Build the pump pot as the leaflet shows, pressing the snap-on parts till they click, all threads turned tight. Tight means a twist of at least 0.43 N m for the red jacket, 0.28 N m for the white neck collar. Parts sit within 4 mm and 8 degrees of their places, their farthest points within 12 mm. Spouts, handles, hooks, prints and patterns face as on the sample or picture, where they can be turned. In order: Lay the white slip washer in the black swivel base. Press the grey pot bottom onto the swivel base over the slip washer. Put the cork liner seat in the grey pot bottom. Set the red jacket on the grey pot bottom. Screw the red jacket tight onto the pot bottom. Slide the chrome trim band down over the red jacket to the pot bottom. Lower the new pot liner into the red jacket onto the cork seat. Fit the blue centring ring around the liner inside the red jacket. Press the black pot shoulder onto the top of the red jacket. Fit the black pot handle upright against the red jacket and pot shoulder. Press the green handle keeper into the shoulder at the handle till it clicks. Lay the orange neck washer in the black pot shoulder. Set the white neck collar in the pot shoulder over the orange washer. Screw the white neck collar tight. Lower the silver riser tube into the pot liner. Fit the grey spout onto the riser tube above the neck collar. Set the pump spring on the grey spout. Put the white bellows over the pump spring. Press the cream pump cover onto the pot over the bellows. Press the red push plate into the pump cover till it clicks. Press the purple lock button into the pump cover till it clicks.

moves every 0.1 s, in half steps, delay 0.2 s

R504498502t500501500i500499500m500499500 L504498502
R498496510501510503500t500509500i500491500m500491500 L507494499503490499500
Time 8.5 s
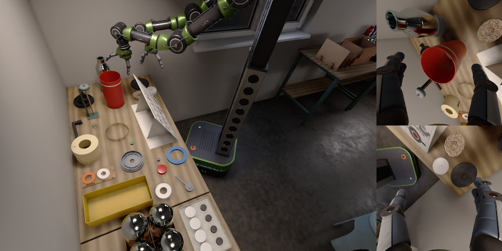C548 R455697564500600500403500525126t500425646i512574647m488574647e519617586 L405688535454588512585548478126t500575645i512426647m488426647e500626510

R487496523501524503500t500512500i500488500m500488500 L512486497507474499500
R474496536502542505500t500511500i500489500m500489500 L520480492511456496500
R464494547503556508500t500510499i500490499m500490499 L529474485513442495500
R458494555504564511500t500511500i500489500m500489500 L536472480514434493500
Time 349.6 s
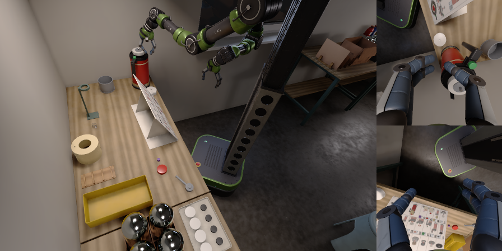C548 R555695524500600500580500440092t500445646i512554647m488554647e624644581 L450674563504600499400504494017t500518645i512483647m488483647e524621501

hold
hold
hold
hold
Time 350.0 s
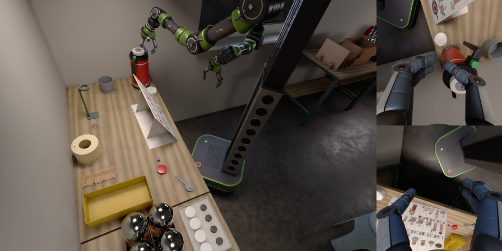C548 R557695525500600500580500440092t500445646i512554647m488554647e624644581 L451673564504600499400504494017t500518645i512483647m488483647e524621501

hold
hold
L496502468499496497500t500509501i500491500m500491500
L490510435498490495500t500517501i500483500m500482500
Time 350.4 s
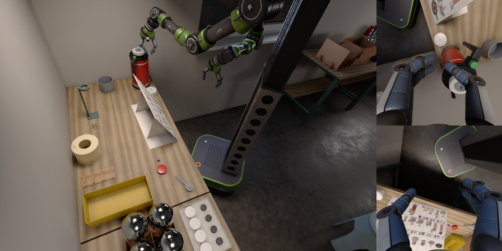C548 R556695525500600500580500440092t500445646i512554647m488554647e624644581 L451674563504600499400504494017t500518645i512483647m488483647e524621501

L482516397499486493500t500518500i500482500m500482500
L481518373499482491500
L481518362499482491500
L485518358497480490500t500502500
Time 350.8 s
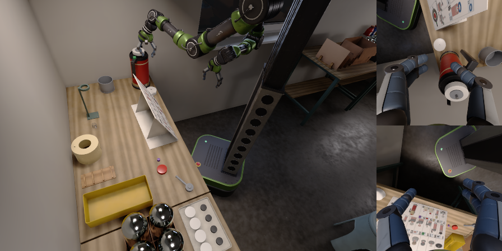C548 R556695525500600500580500440092t500445646i512554647m488554647e624644581 L449675553507600499401507489048t500534646i512468647m488468647e524624497

L487518358497480492500
L487518358499480493500
L490518357499480493500
L490518357499482493500
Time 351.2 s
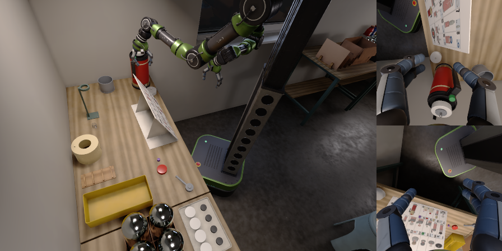C548 R556695525500600500580500440092t500445646i512554647m488554647e624644581 L446678530512599499403511478055t500537645i512464647m488465647e525631485

L492516356499482493500
L494516357500482494500
L496514358500480496500
L498516357502480496500
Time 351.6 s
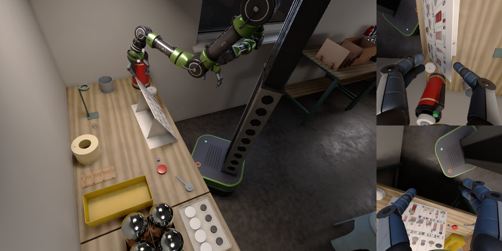C548 R556695525500600500580500440092t500445646i512554647m488554647e624644581 L444681507516599500407515468056t500537645i512464647m488465647e527636474

L502516358500482496500
L505518357501482498500
L508522359501482498500
L514528361501482498500
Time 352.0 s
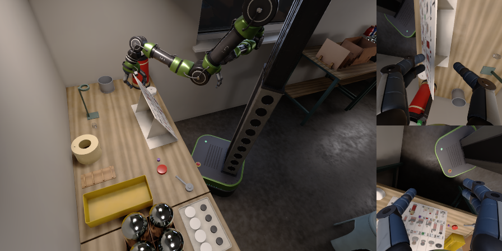C548 R556695525500600500580500440092t500445646i512554647m488554647e624644581 L444684484518598503411518458056t500537645i512464647m488465647e530640464

L520534363499482497500
L527540366498482499500
L534546369500482500500
L542550372499482502500
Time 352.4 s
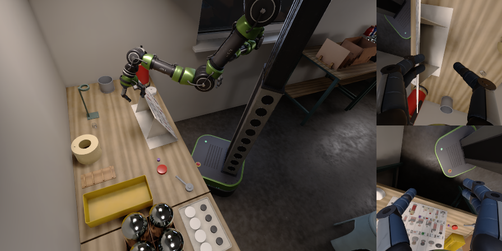C548 R556695524500600500580500440092t500445646i512554647m488554647e624644581 L446689461519598506416519449056t500537645i512464647m488465647e534642456

L547552376499482502500
L550552378499482502500
L557554383499482502500
L562556385497480501500
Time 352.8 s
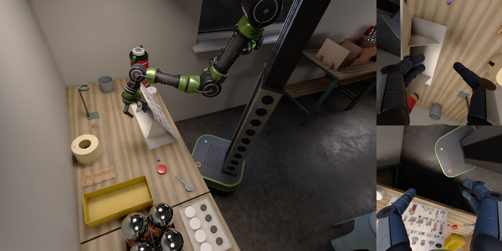C548 R556695524500600500580500440092t500445646i512554647m488554647e624644581 L452698440518598508422519441056t500537645i512464647m488465647e541645450

L573556392497480503500
L581558397497482503500
L587556404497482503500
L592556408497482503500
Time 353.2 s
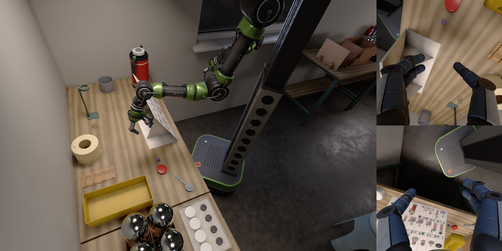C548 R556695524500600500580500440092t500445646i512554647m488554647e624644581 L460706423517598509428518433056t500537645i512464647m488465647e549647446

L597556412497480503500
L600556414496480505500
L603556417494480504500
L603554417494482504500
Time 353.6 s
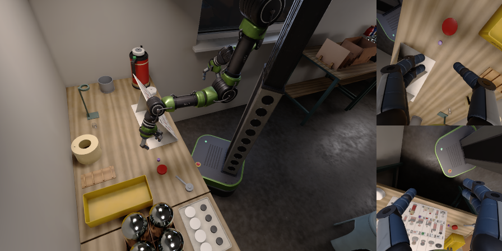C548 R556695524500600500580500440092t500445646i512554647m488554647e624644581 L475715407514599510435516426056t500537645i512464647m488465647e559649446

L605552418494482504500
L606552420494480504500
L608552421491480505500
L609552424491480505500
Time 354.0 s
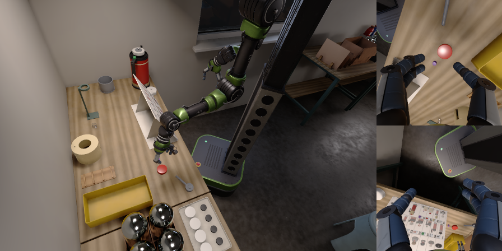C548 R556695524500600500580500440092t500445646i512554647m488554647e624644581 L493726391510599509444513418056t500537645i512464647m488465647e567650448

L611552425491478507500
L610554428491478507500
L603554434491480507500
L592556445491482507500
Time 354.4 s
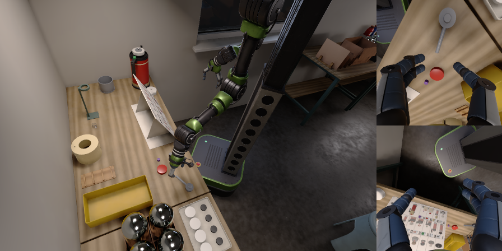C548 R556695524500600500580500440092t500445646i512554647m488554647e624644581 L511734379505600506454508411056t500537645i512464647m488465647e571650451

L573552459491484505500
L553544470493486506500
L531528482
L516514492
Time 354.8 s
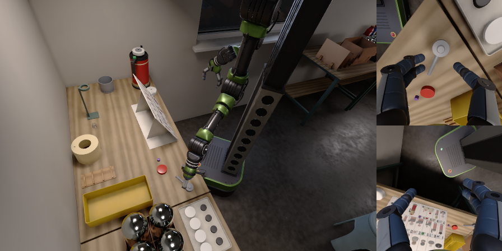C548 R556695524500600500580500440092t500445646i512554647m488554647e624644581 L525744370501600502464502407056t500537645i512464647m488465647e571650452

hold
hold
hold
hold
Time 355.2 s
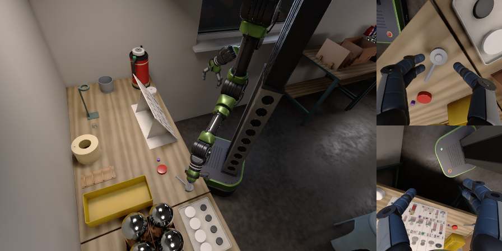C548 R556695524500600500580500440092t500445646i512554647m488554647e624644581 L528746368500600501466500406056t500537645i512464647m488464647e571650451

hold
L499500502
L498500504
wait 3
L502524501
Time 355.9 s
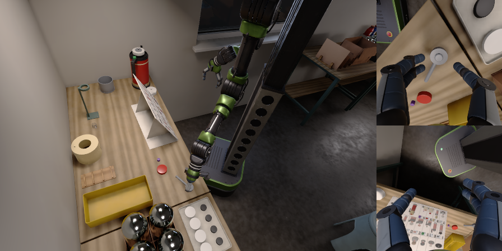C548 R556695524500600500580500440092t500445646i512554647m488554647e624644581 L528746368500600500466500406056t500537645i512464647m488465647e571650451

L502546501500498500500
L502558501
L500552500
L500534500
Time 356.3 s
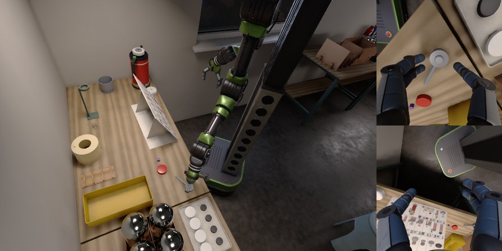C548 R556695524500600500580500440092t500445646i512554647m488554647e624644581 L528751368500600500466500406056t500537645i512464647m488465647e570650450

hold
hold
hold
hold
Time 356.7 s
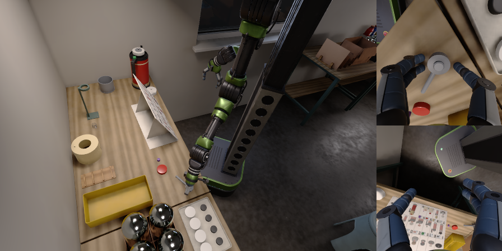C548 R556695524500600500580500440092t500445646i512554647m488554647e624644581 L528757368500600501467500406056t500537645i512464647m488465647e567650446

Lt500495500i500505500m500505500
hold
Lt500495500i500505500m500505500
Lt500495500i500505500m500505500
Lt500495500i500505500m500505500
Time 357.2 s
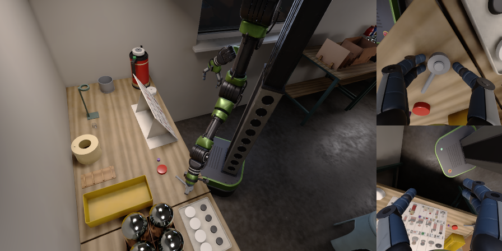C548 R556695524500600500580500440092t500445646i512554647m488554647e624644581 L528757368500600500467500406050t500534646i512467647m488467647e567650446

Lt500495500i500505500m500506500
Lt500495500i500505500m500506500
Lt500499500i500501500m500506500
Lt500493498i500505498m500505498
